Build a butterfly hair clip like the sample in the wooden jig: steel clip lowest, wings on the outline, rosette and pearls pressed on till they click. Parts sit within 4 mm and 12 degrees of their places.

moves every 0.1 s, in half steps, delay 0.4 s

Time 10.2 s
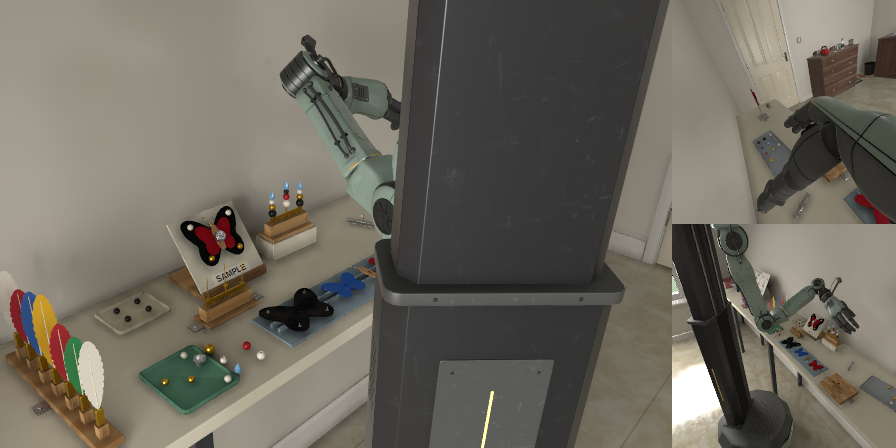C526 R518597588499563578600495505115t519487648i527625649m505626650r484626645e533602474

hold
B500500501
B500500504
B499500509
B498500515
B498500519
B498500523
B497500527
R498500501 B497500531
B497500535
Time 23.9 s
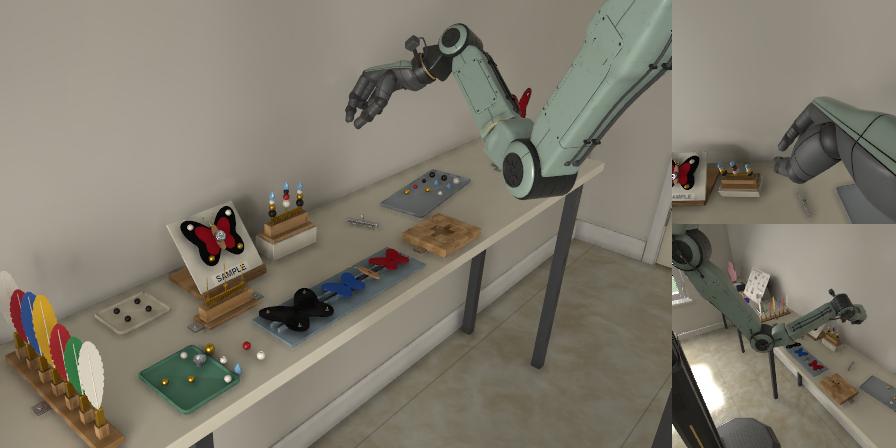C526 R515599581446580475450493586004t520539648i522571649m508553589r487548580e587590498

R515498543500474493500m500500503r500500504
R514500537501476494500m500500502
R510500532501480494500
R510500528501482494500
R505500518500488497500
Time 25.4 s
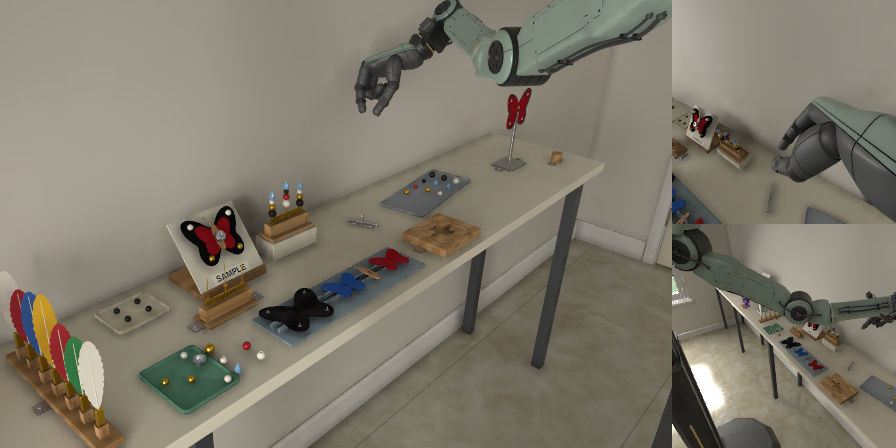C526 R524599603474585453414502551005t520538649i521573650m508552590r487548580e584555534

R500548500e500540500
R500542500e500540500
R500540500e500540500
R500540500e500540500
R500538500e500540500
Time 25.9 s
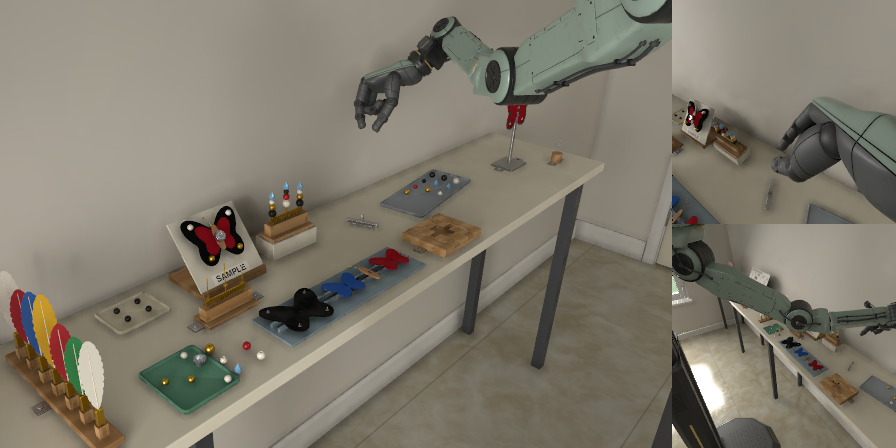C526 R524610603474585453414502551005t520538649i521573650m508552590r487548580e584564534

R500538500e500540500
R500538500e500540500
R500540500e500540500
R500540500e500542500
R500540500e500542500
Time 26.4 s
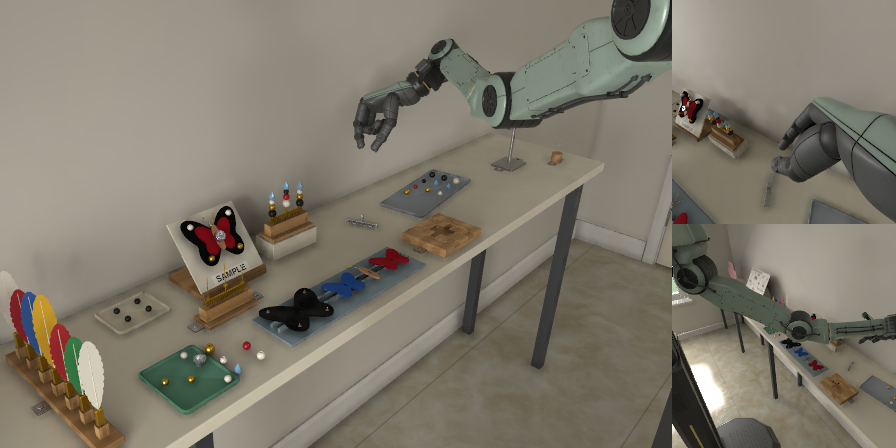C526 R524621603474585453414502551005t520538649i521573650m508552590r487548580e584575534

R500540500e500542500
R500540500e500542500
R499544498e500544500
R499544498e500542500
R500538500e500540500
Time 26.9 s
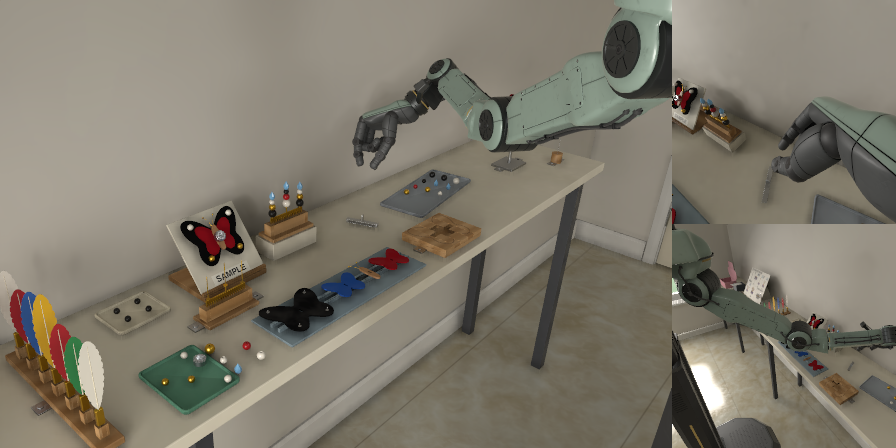C526 R524631603474585453414502551005t520538649i521573650m508552590r487548580e584587534

R500536500e500540500
R500530500e500540500
R500522500e500532500
R500510500e500516500
hold
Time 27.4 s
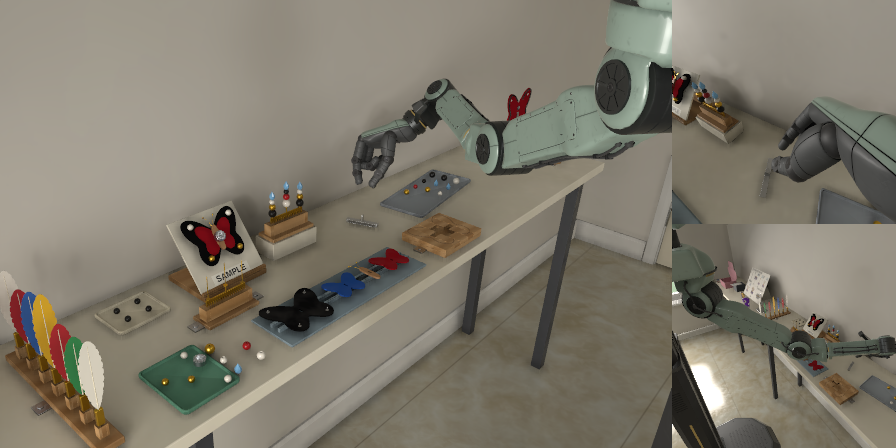C526 R524643603474585453414502551005t520538649i521573650m508552590r487548580e584598534

hold
hold
hold
R499516491
R495530482
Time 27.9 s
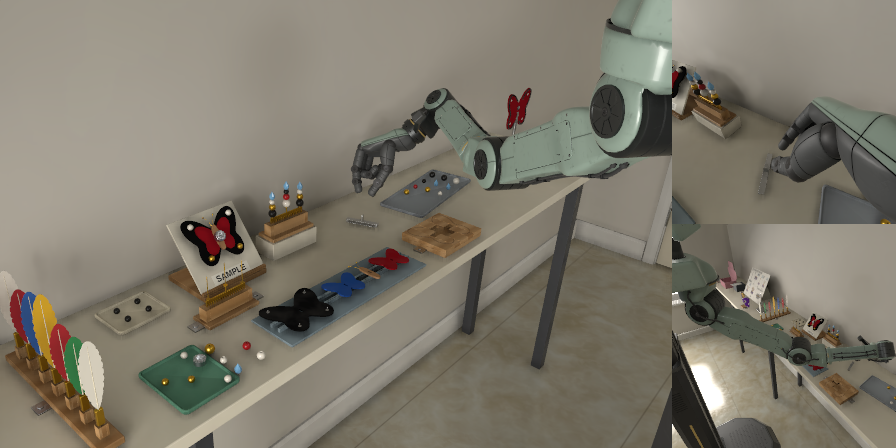C526 R524649603474585453414502551005t520538649i521573650m508552590r487548580e584605534

R492540474
R492544474502502499500
R493544476
R493536480
R495526489
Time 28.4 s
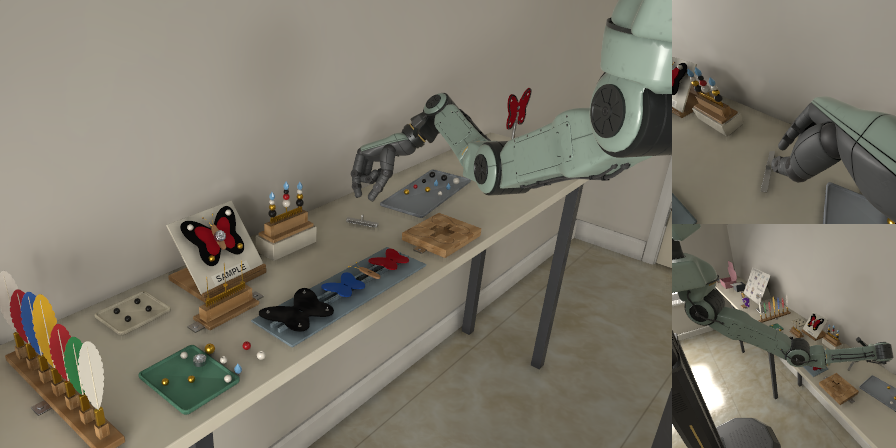C526 R524652601474585453414502551005t520538649i521573650m508552590r487548580e584607532

R497520495
R500512497
hold
Rt498500500
hold
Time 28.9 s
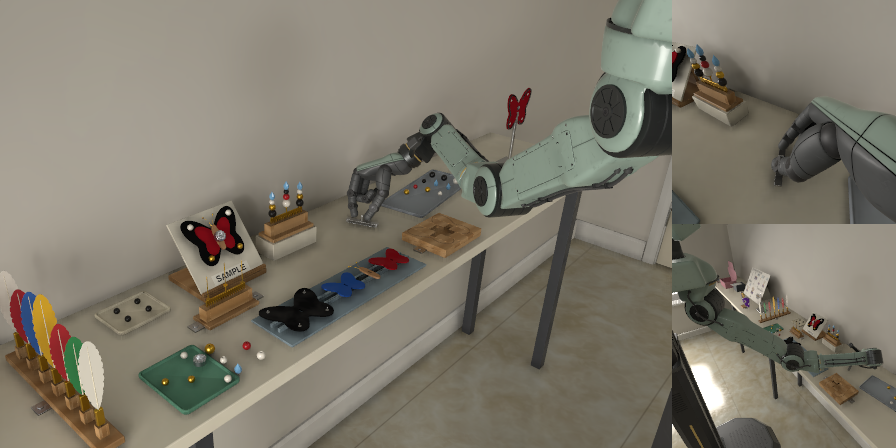C526 R522662596474585454414502552005t520538649i521573650m508552590r487548580e584615526

Rt498502500i500499500
Rt498505500i500496500
hold
Rt498506500i500495500
Rt498500499i501495500
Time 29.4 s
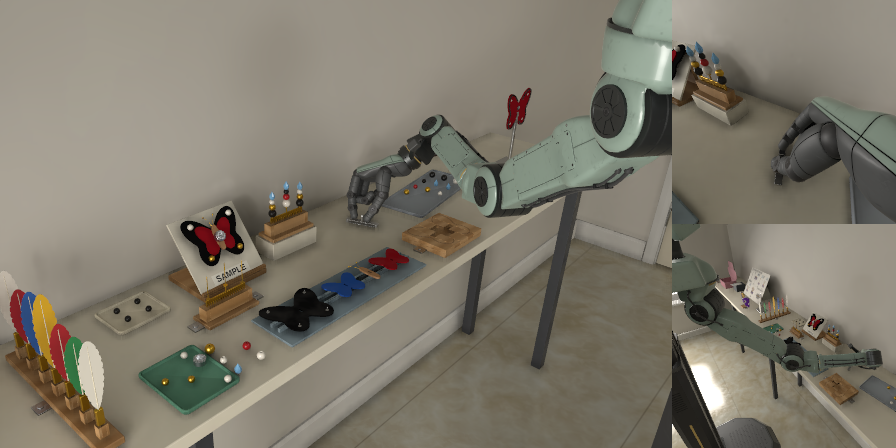C526 R522663596474585454414502552005t521539649i521573650m508552590r487548580e584615526

Rt498500499i501495500
Ri501495500
Rt498502499i500499499
Rt498506499i500497498m500500498r500500498
Rt499510498i501494497m500499496r500500496
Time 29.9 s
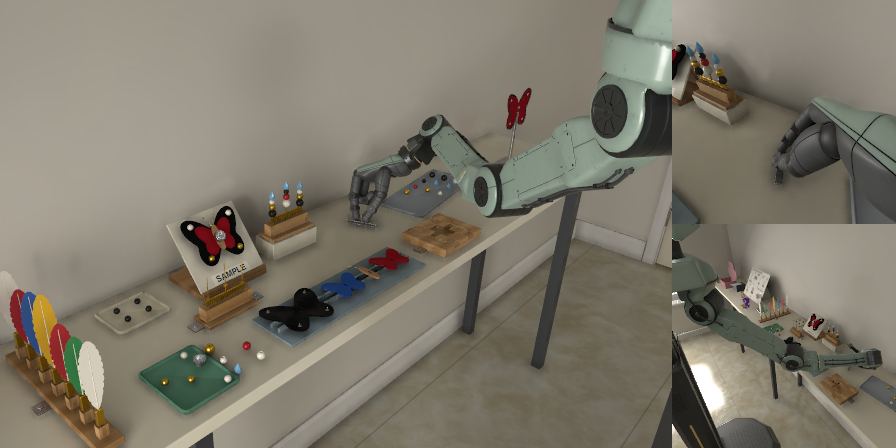C526 R522663595474585454414502552000t522543649i522567650m508552590r487548580e584615526

R498504501i501493497
R500496500t499509497m500500496r500500496
R502482499m500500496r500500497
R512462496t500506498i501494498m500500496r500500497
R524450493500502500500t500502499i501497499m500500496r500501497
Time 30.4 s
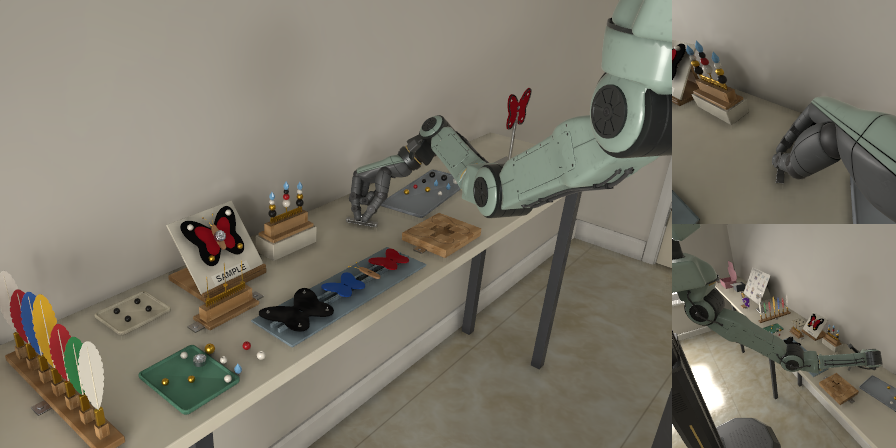C526 R522663595474585454414502552000t522545648i522563649m508552588r487549578e584615526

R528460490500514500500m500500497r500501497
R525478490500526500500t500504499m500501497
R522490489498532501500t500505499i500495499r500501498
R522492489498534501500t500506498m500501498
R522494489500534500500t501507498i501493498m500501498r500501498
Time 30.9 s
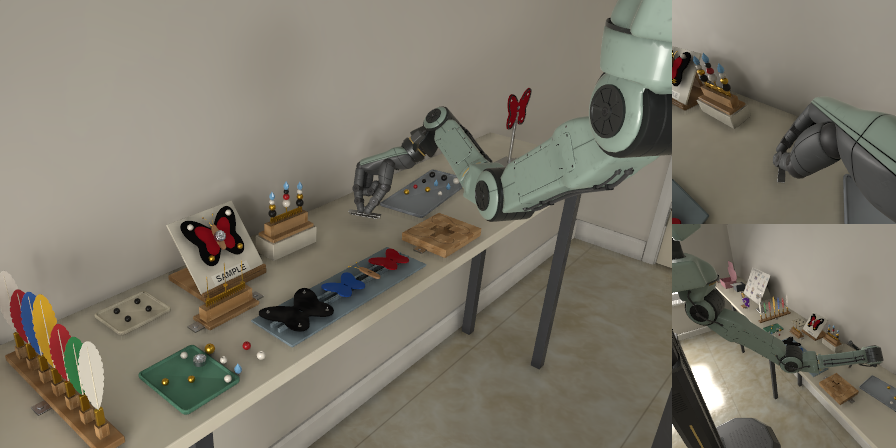C526 R524656595474585455415502552000t521546648i522564649m508552581r487549572e585617525

R524494488500534500500t501508498i502492497m500501498r499501498
R526496489498536501500i501492497
R526496489498536501500t501509497m500500499
R526496489500534500500
R528496488500534500500
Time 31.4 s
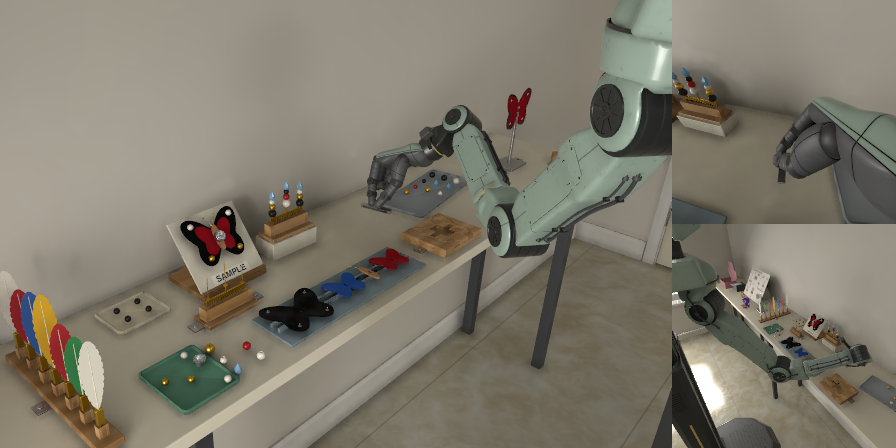C526 R530652592462585465434501575000t521546648i522563650m508553578r487551569e590631512

R528496485499534498500
R530496487499536498500
R530496487500536500500
R528498485500534500500
R528498485500534500500
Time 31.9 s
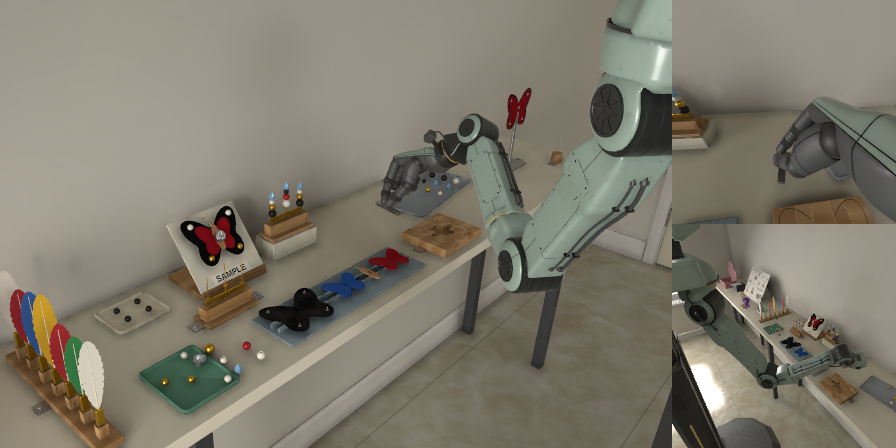C526 R537651590451585479463501593000t521546648i522563649m508554576r486551568e593641498

R530496487500534500500
R528496485499534498500
R527498486499536498500
R527498486500536500500
R525496487500534500500
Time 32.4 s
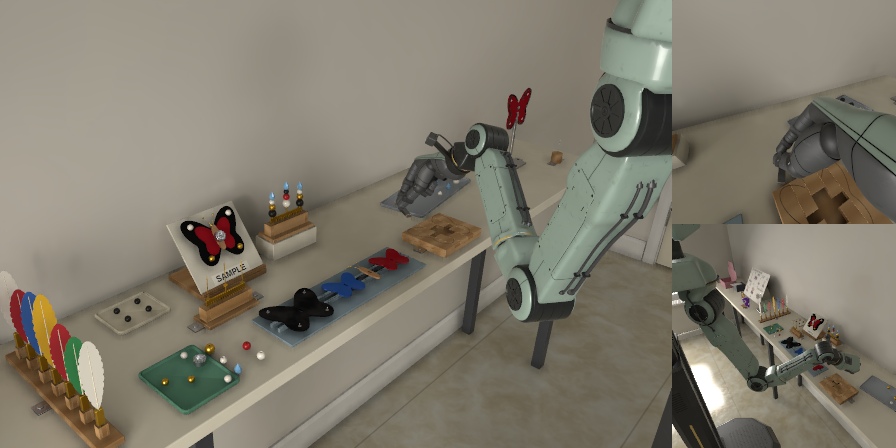C526 R545650587447585497497501600000t521546648i522563649m508554576r486551568e595647485

R524498488499534498500
R522498489499536498500
R521500488499536498500
R519498489502534499500
R518498490502534499500
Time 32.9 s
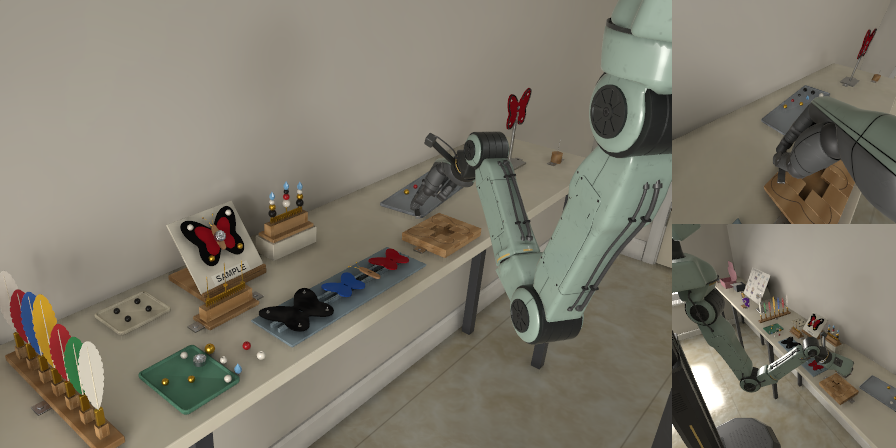C526 R553649583449585515530502595000t521546648i522563649m508554576r486551568e595650476

R518498490499536498500
R516500491499536498500
R514500492500534500500
R524504488500524500500
R532506487499512498500t502507498i501495498
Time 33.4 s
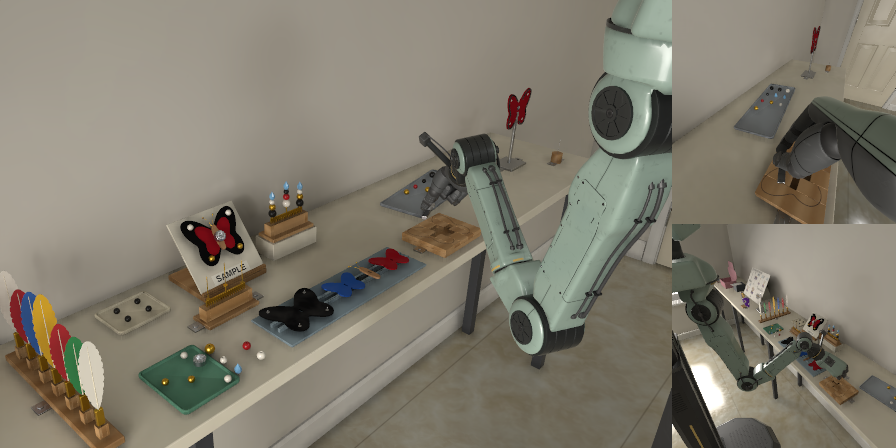C526 R560648581457585532560501580000t521546648i522563649m508554576r486551568e593651471

R526512492
R512516496t501503499i500498499m500500501r500500501
Rm500500502r501499502
R500504500m500499503r501499503
Rm500499503
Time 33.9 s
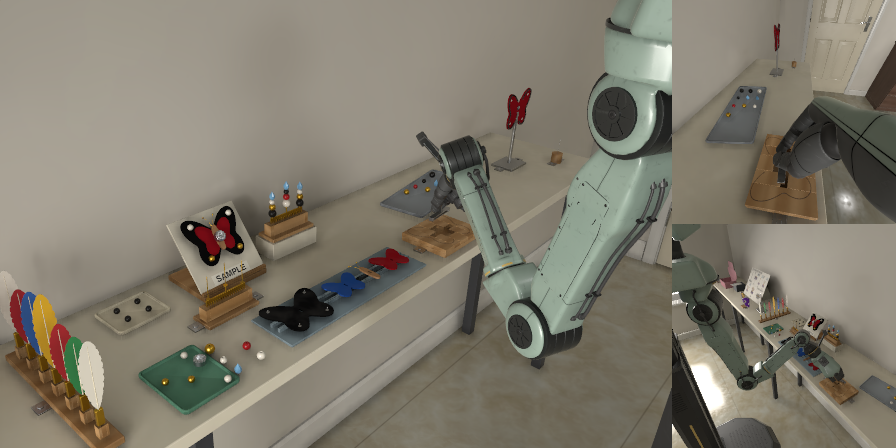C526 R566648578467585541579501562000t521546648i522563649m508554576r486551568e592652469

R500500500
hold
R501504502
R503510505500502500500
R503518505
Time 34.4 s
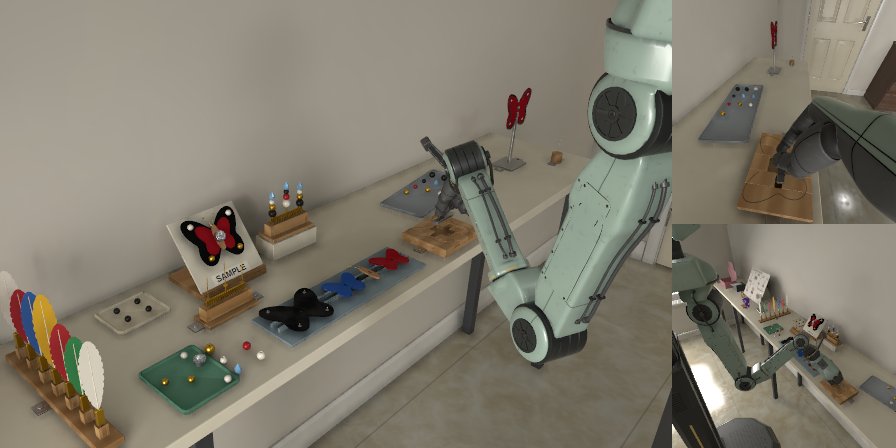C526 R568651578467585541579501562000t521546648i522564649m508553580r487550571e593652467

R503522505500502500500
R502520503
R500516500
hold
hold
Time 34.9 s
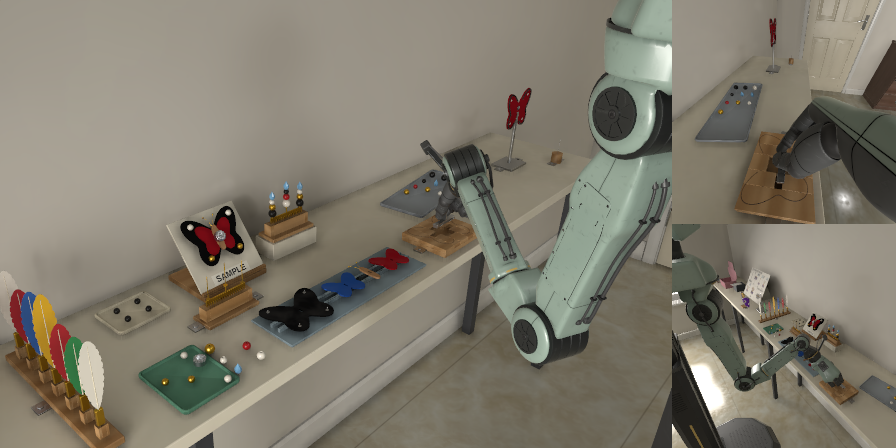C526 R568654579467585541579501561000t521546648i522564649m508553580r487550571e594652467

R500500500
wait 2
R499502498501502502500
R499504498501502504500
R497504500
R500504500
R500506500
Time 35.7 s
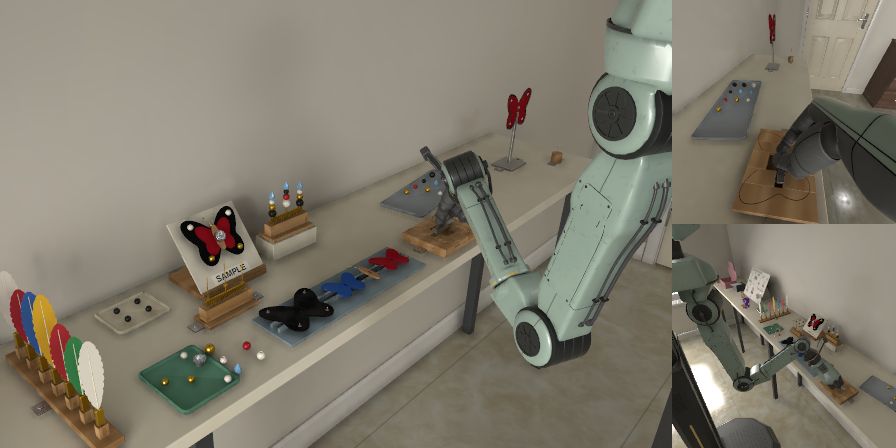C526 R569656579468585541580501561000t521546648i522564649m508553580r487550571e594653465

R500508500
R500508500
R500510500
R500510500
R500510500
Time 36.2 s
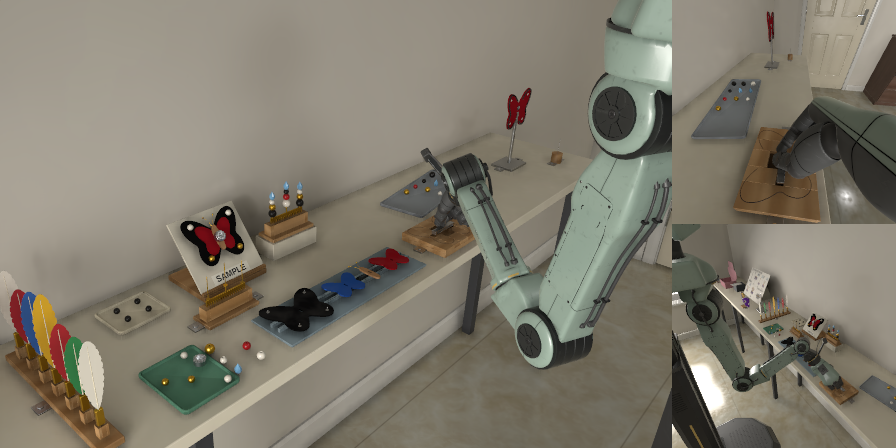C526 R568658579466584542580502560000t521546648i522564649m508553580r487550571e595653464

Rr500500501
R500500500500500500500t500506499i501496499
Ri501495499m500501499r500500499
Rm500501498r500501498
Rm500501497r500501497
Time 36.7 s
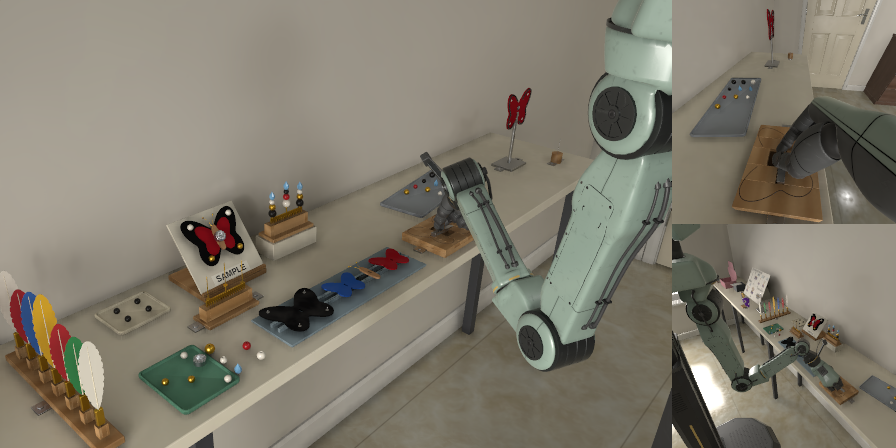C526 R568660579466584542580502560000t522545648i522564649m508553580r487550571e595653463

hold
hold
Rt500505498
Rt500502499i500498499
Rt500499500i500501500
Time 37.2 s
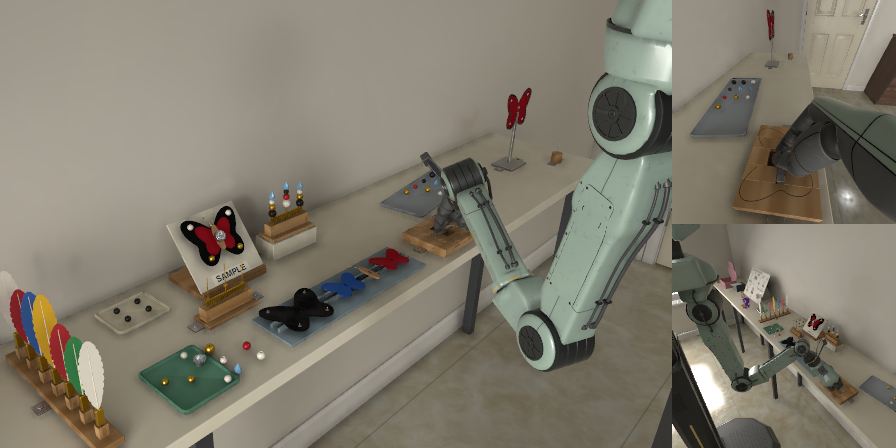C526 R568660579466584542580502560000t522546649i523564650m508554578r487551569e595653463

hold
R502500499t500499500i500501500
Rt500499500i500501500
Rt500498500i500503500
Rt499494500i499508500m500500502r500499503
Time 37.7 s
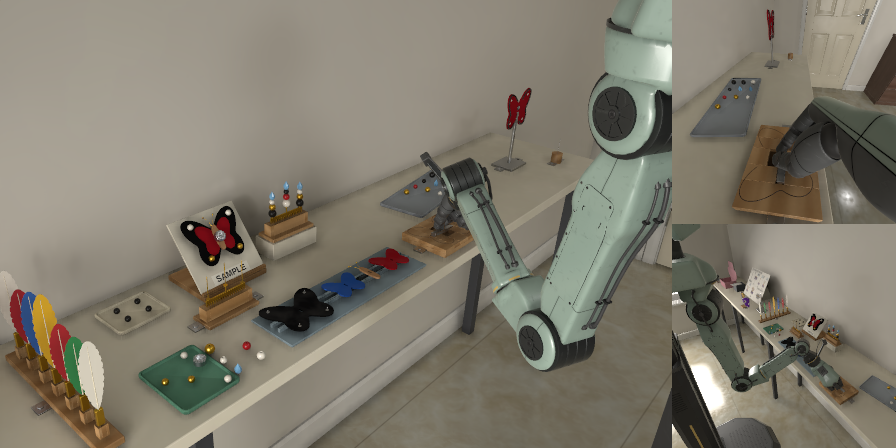C526 R568660579466584542580502560000t522545648i522564650m508554577r487551568e595653463

Rt498489500i498512500m500498505r500499506
Rt498485499i498514500m500499504r500499506
Rt497482499i497516500m500498506r500499506
Rt498482499i497517500m500498505r500498505
Rt499482499i498518499m500498505r500499504
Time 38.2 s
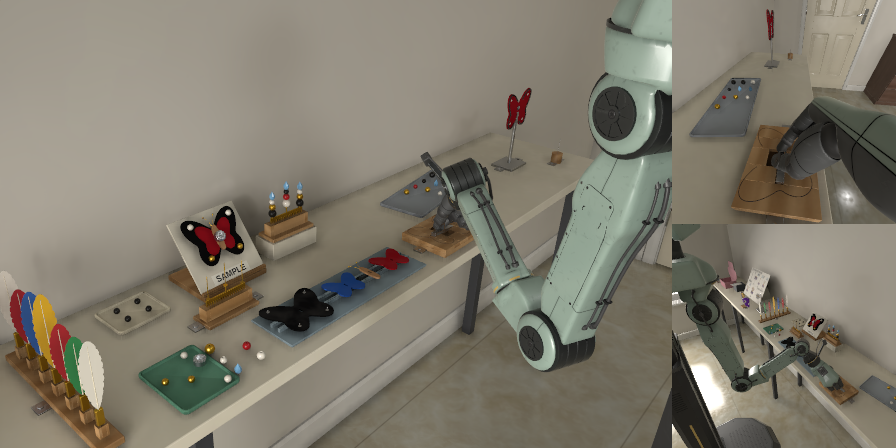C526 R568660579466584542580502560000t522542649i522568650m508554577r487551569e595653463

Rt499483499i499518499m500500503
Rt499486499i500514499m500502503
Rt500502501i501500501r500500501
Rt501509502i501493501
Ri501492501m500500501
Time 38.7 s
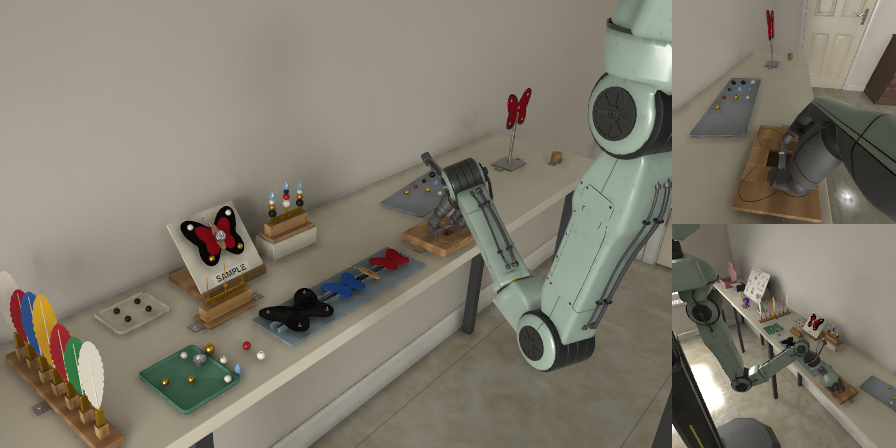C526 R568659579466584542580502560031t519520648i519590650m508551586r487548578e595653463

hold
Rt500502500i500498500
hold
Rt500501500
hold
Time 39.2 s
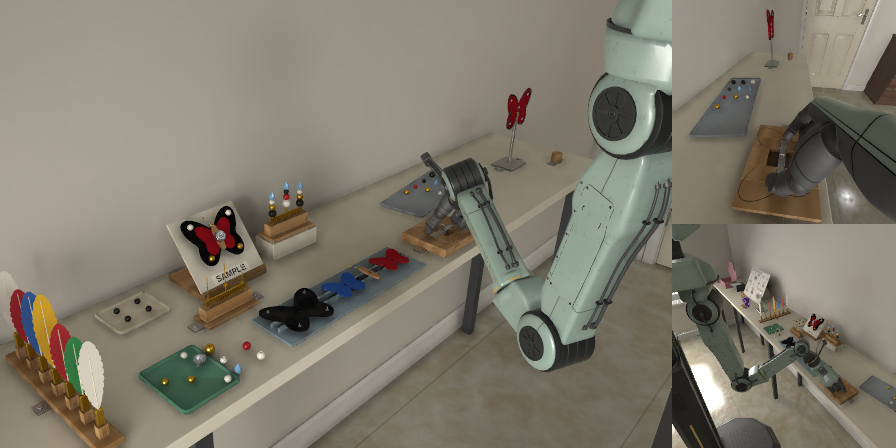C526 R568660579466584542580502560042t519514649i519597650m508552589r487549580e595653463

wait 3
R500498500
R500484500
R496468498499500498500
R485466486500496497500
R471474469499488496500
R465484461500480493500
R462492460500472490500
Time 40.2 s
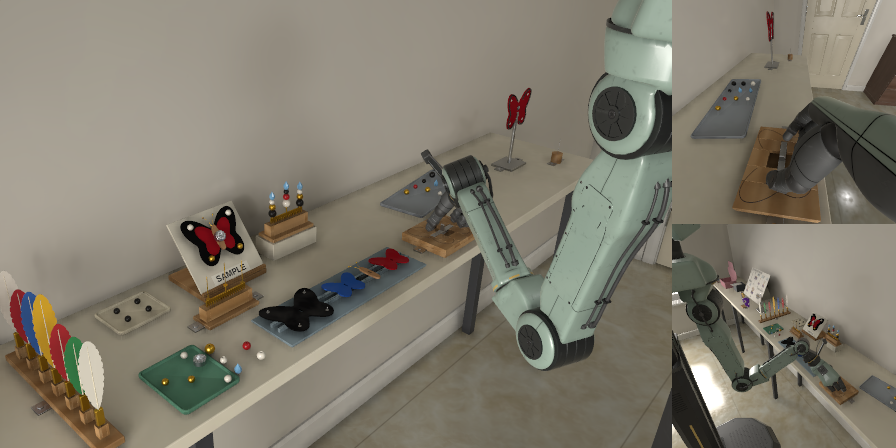C526 R568658579466584542580502560038t519516649i520596650m508552590r487549580e595653464

R460496460499468488500
R456498455499466488500
R451498451499466488500
R449498448499468488500
R449500445499468488500
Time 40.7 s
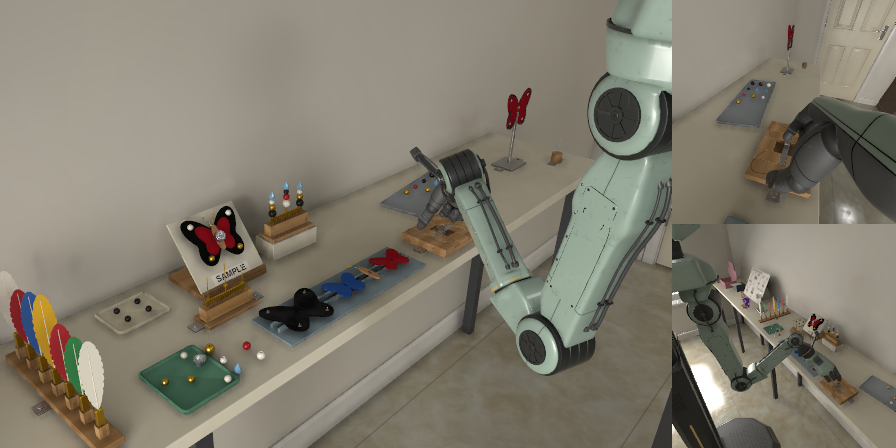C526 R560652570466587536568497573038t519516649i520596650m508552590r487549580e595653462

R449500448499466488500
R449500448499466488500
R449500448498466490500
R449500448498466490500
R448498446499466488500
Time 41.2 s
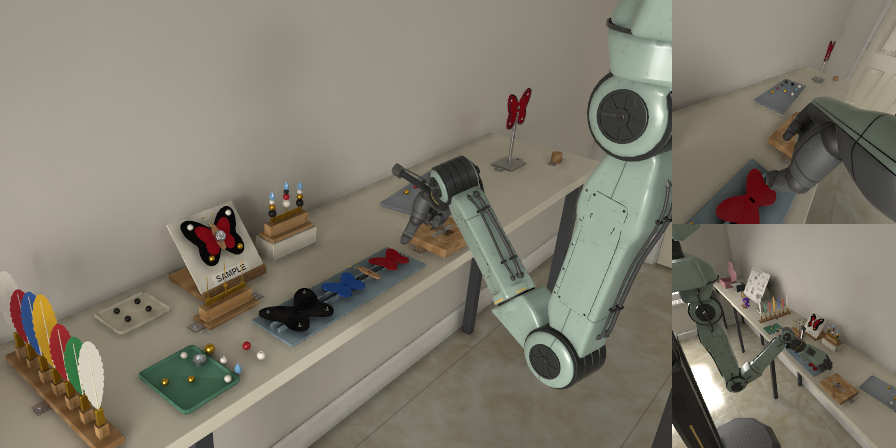C526 R547652557467591526545490589038t519516649i520596650m508552590r487549580e597654455

R449498448499468488500
R449500448499468488500
R449500448499466488500
R448498446498466490500
R448498446498466490500
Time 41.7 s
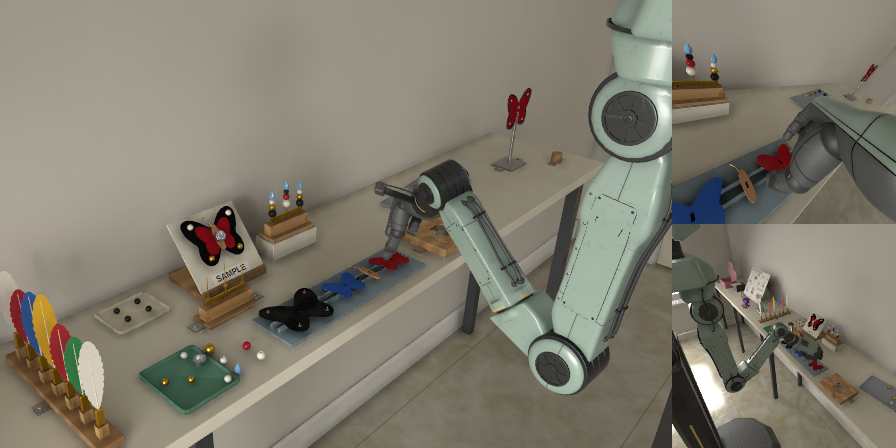C526 R533652542471594516513488598038t519516649i520596650m508552590r487549580e597654452

R448500446499468488500
R446500447499468488500
R446500447498466490500
R448498446498466490500
R448500446499468488500
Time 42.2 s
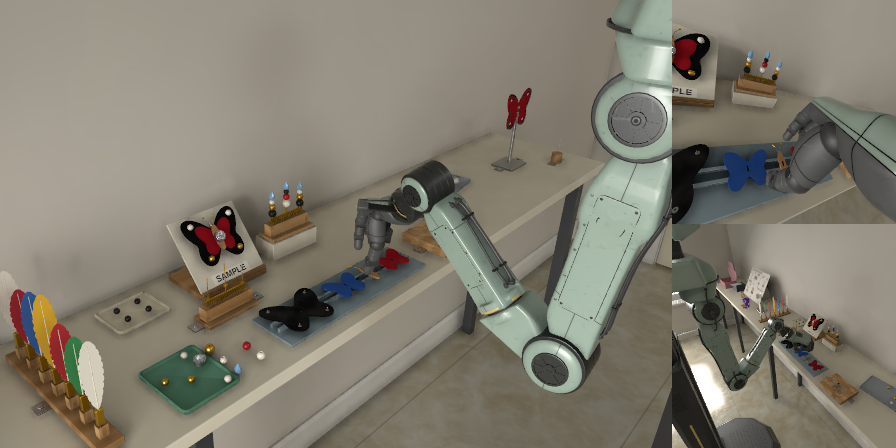C526 R518652526480598507478489597038t519516649i520596650m508552590r487549580e595654453

R450500450499468488500
R455500453498466487500
R460500460499466488500
R463502465498468490500
R466506465497478492500
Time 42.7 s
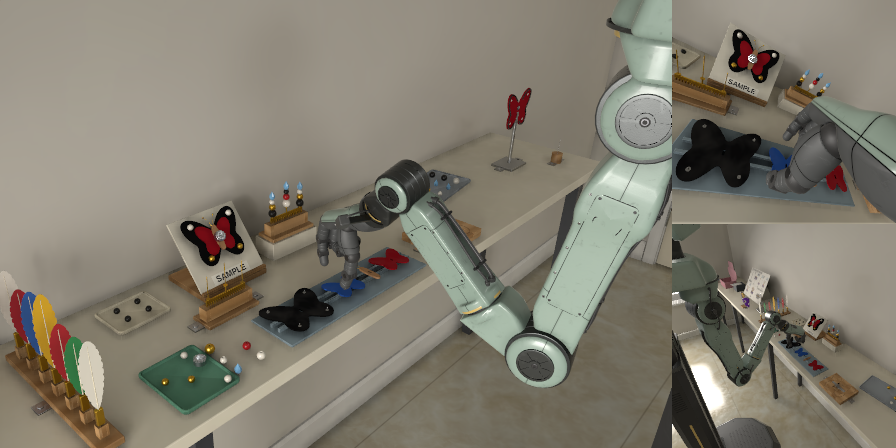C526 R503652511490600502448493585038t519516649i520596650m508552590r487549580e587653455

R470508467499488496500
R478514476
R490516490
R498512497
hold
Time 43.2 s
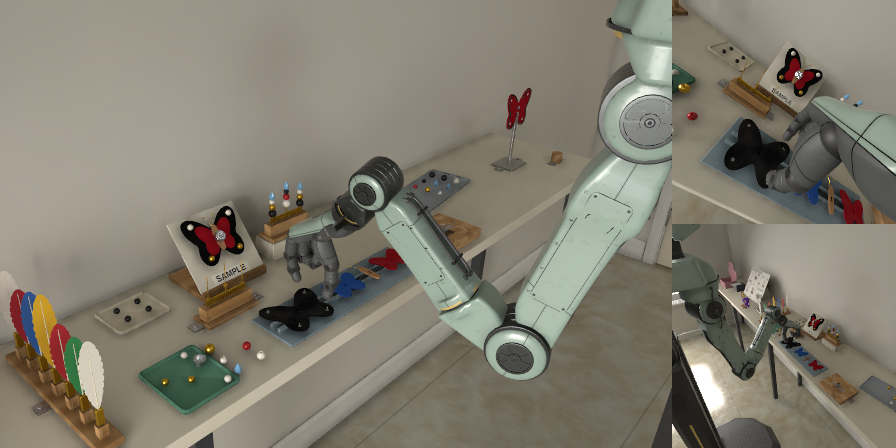C526 R493653500501600500427500568038t519516649i520596650m508552590r487549580e579651458

hold
R498512497500502503500
R494524495
R495528496
R498528497500502500500
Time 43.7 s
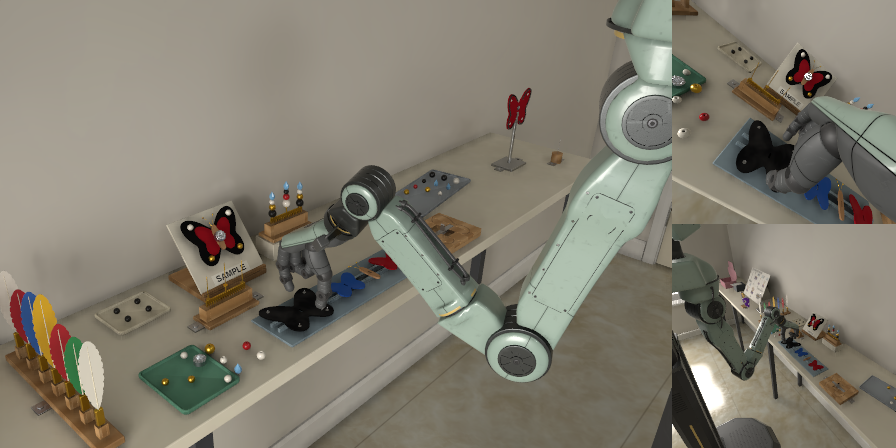C526 R491656497501600500426501568038t519516649i520596650m508552590r487549580e579651456

R499524498
R500516500
R500508500
hold
hold
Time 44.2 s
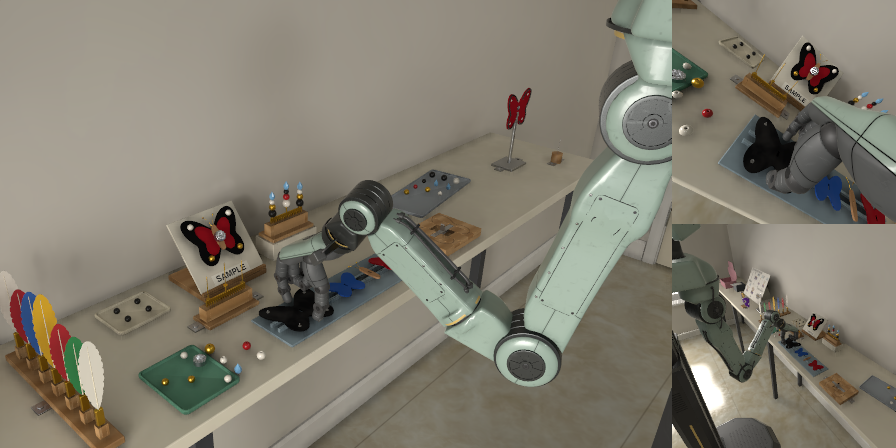C526 R490662496500600500427500569038t519516649i520596650m508552590r487549580e582652455

Rt500501500i500498500
Rt500505500i500495500
Rt500508500i500492500
Rt500510500i500490500
Rt500510500i501490500
Rt500501500i500498500
Rt501504499i501493499m500500497r500500497
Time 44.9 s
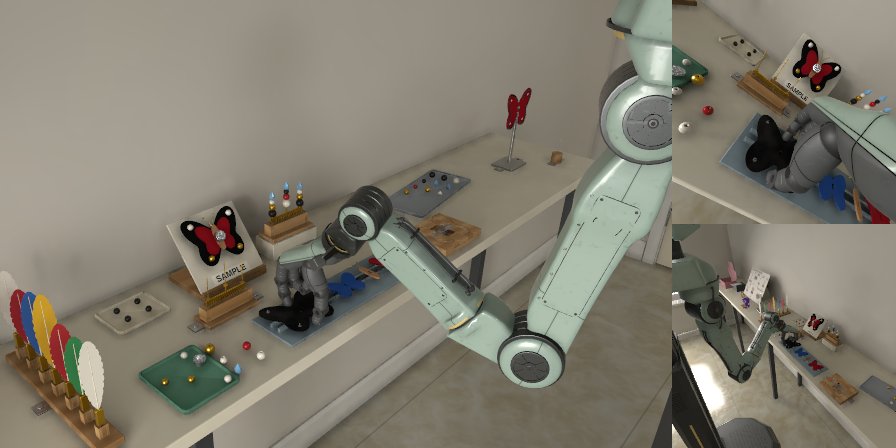C526 R490664496500600500427500569036t519518649i519594650m508552590r487549580e583653454

Rt501509498i501489498m500499496r500500496
R500498500t501511498m500500496
R500480500t501513498i502486498m500500496r500500497
R500466500t501513498m500500496r500500497
R500474500m500500496r500500497
